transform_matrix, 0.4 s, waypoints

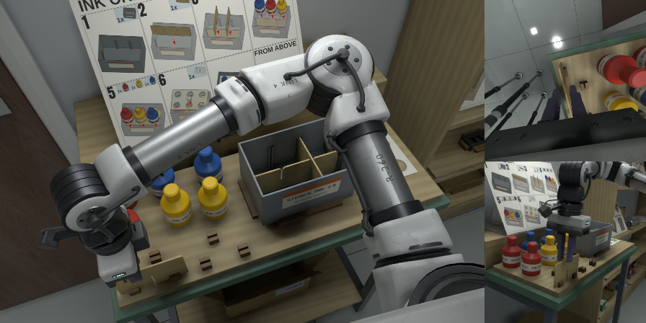R 488 361 102, 0 0 -100, 99 13 0, 19. Camera 199 205 716, 60 -9 -79, -20 -98 -5
matrix: -0.132 0.991 0.002 0.488 0.991 0.132 -0.003 0.361 -0.003 0.001 -1.000 0.102; gripper: 0.019

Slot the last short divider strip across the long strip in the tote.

matrix: -0.133 0.991 0.001 0.488 0.991 0.133 -0.001 0.361 -0.002 0.001 -1.000 0.079; gripper: 0.016
